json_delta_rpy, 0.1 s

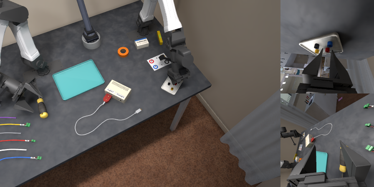R 309 -368 899, 66 57 -49, 26 -78 -57, 75. L 456 261 800, 49 -3 -87, 9 100 2, 26. Camera 870 -221 1730, -41 27 -87, 49 87 4

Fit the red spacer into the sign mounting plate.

{"left": {"grip": 0.02}}
